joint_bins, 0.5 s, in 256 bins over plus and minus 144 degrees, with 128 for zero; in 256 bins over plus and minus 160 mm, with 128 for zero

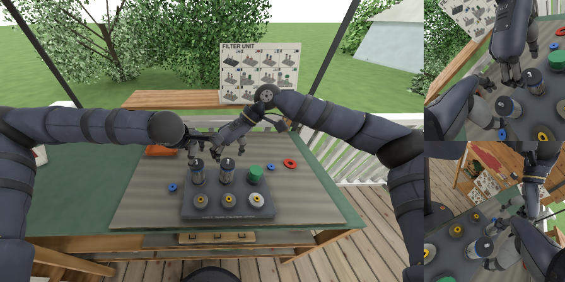R joints 91 34 -84 96 120 -72 -51, 469 -38 1041, 0 0 -100, -34 94 0, 69, tips 15 5 124, 23 89 126, 6 89 126, -10 40 66, -21 39 59. L joints 100 39 -92 128 63 -82 82, 461 76 1039, 0 0 -100, -99 17 0, 69, tips 15 -5 124, 24 -88 126, 6 -88 125, -10 -40 66, -21 -39 60. Torso joints 690. Base. Head 3 42. Camera 134 4 1409, 74 4 -67, 5 -100 0

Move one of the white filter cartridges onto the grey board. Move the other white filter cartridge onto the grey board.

125 128 125 128 126 132 125 182 128 128 128 128 128 128 128 128 128 128 128 128 128 128 128 124 128 123 129 121 131 131 183 128 128 128 128 128 128 128 128 128 128 128 128 128 128 128 127 128 128 128 128 128
